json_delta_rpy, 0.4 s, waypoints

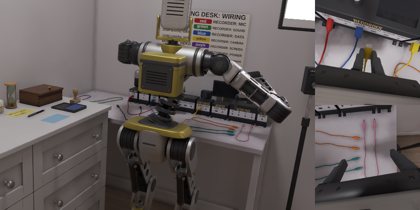R 384 -321 883, 46 8 -88, 17 -99 0, 110. L 540 123 813, 43 1 -90, 2 -100 0, 18. Base. Camera -1416 -510 1346, 90 35 -26, 38 -92 8

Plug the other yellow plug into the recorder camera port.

{"right": {"position": {"x": -0.1, "y": 0.0, "z": 0.0}, "rotation": {"roll": -0.2, "pitch": 0.0, "yaw": -0.1}}, "left": {"position": {"x": 21.9, "y": -9.7, "z": -18.6}, "rotation": {"roll": -0.3, "pitch": -0.2, "yaw": -2.2}, "grip": 0.00}, "base": {"forward": -0.6, "left": -0.1, "turn_left": 0.0}}
